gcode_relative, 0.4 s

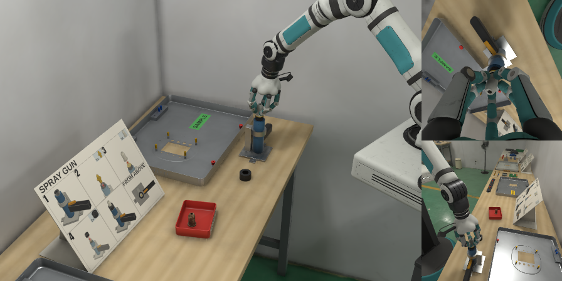R 700 -1 196, 21 3 -98, -39 92 -5, 23, tips 0 -18 146, 18 -6 147, 12 17 147, -12 17 146, -17 -6 146. Camera -486 1318 1191, 62 -57 -54, -67 -74 -1

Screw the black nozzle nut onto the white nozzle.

G91 G1 X0.0 Y0.0 Z0.0 A0.0 B0.0 C0.0 S33.2
M100 (thumb) 0.0 -2.4 0.5
M100 (index) 1.2 -0.2 0.1
M100 (middle) 1.1 0.1 0.8
M100 (ring) -1.7 1.8 0.3
M100 (little) -3.2 -0.6 -0.2
